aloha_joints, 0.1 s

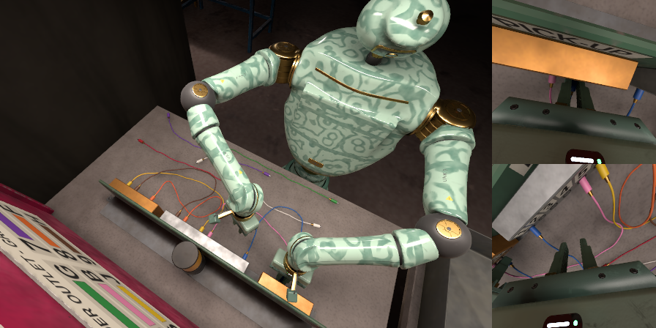R joints 101 26 -114 93 -115 80 -110, 503 -130 108, 9 -3 -100, -43 -90 -1, 24. L joints 91 14 -111 76 -124 72 -131, 565 66 59, 26 -1 -97, 0 -100 1, 11. Torso joints 373. Base. Camera 686 -28 842, -47 -24 -85, -50 86 4
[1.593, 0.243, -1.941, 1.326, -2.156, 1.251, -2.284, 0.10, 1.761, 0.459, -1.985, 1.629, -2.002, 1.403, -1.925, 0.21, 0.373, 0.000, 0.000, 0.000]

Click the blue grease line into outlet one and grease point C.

[1.592, 0.243, -1.941, 1.328, -2.157, 1.251, -2.281, 0.00, 1.761, 0.459, -1.985, 1.629, -2.002, 1.403, -1.925, 0.21, 0.373, 0.000, 0.000, 0.000]
